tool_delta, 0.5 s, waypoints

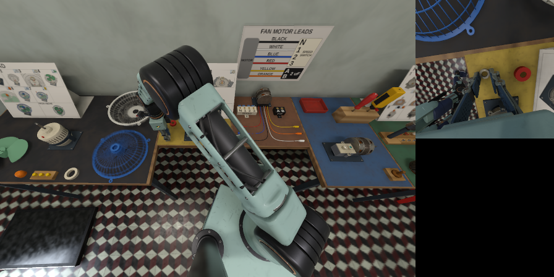R -224 655 404, 1 100 0, -11 0 99, 26. Camera 681, 0 86 51, 100 0 0

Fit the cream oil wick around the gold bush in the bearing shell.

R453505456500500500494
